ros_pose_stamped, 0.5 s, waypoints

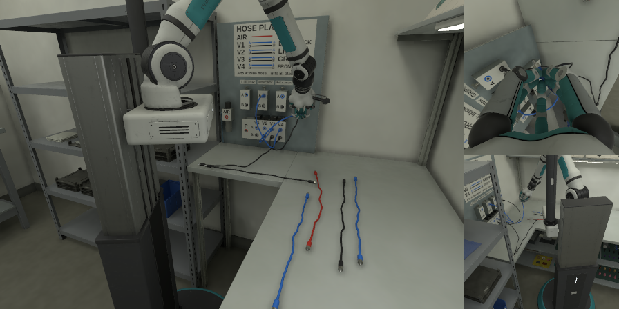R 536 379 276, 18 58 -80, -98 7 -17, 10, tips 0 -13 147, 13 -4 147, 9 11 147, -7 10 146, -13 -4 147. Base. Camera 224 -713 530, 1 93 -37, 100 -2 -2
pose: {position: {x: 0.5364, y: 0.3790, z: 0.2760}, orientation: {x: -0.666, y: 0.674, z: 0.151, w: 0.282}}
gripper: {position: 0.0099}
thumb: {thumb_x: 0.0000, thumb_y: -0.0127, thumb_z: 0.1468}
index: {index_x: 0.0127, index_y: -0.0039, index_z: 0.1470}
middle: {middle_x: 0.0086, middle_y: 0.0107, middle_z: 0.1468}
ring: {ring_x: -0.0075, ring_y: 0.0099, ring_z: 0.1464}
little: {little_x: -0.0126, little_y: -0.0040, little_z: 0.1472}
base: {forward: 0.0000, left: 0.0000, turn_left: 0.000}

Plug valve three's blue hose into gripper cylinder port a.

pose: {position: {x: 0.5536, y: 0.4204, z: 0.3140}, orientation: {x: -0.773, y: 0.528, z: 0.197, w: 0.292}}
gripper: {position: 0.0000}
thumb: {thumb_x: 0.0000, thumb_y: -0.0127, thumb_z: 0.1475}
index: {index_x: 0.0126, index_y: -0.0037, index_z: 0.1469}
middle: {middle_x: -0.0035, middle_y: 0.0058, middle_z: 0.1419}
ring: {ring_x: 0.0030, ring_y: 0.0090, ring_z: 0.1434}
little: {little_x: -0.0126, little_y: -0.0037, little_z: 0.1471}
base: {forward: -0.0001, left: -0.0001, turn_left: 0.000}
